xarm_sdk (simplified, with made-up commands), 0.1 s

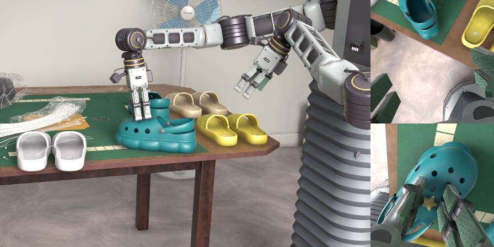R 665 -353 110, -15 10 -98, -11 -99 -8, 30. L 408 -136 227, 34 -37 -86, -72 -70 1, 112. Camera 1184 1324 585, -36 -89 -28, -93 36 6
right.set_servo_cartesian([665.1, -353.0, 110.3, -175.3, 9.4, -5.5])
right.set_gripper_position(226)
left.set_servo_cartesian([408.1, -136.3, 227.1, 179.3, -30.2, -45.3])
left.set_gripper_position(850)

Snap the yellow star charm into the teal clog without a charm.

right.set_servo_cartesian([665.0, -353.3, 110.1, -175.3, 9.5, -5.3])
right.set_gripper_position(0)
left.set_servo_cartesian([408.3, -136.3, 227.0, 179.3, -30.2, -45.3])
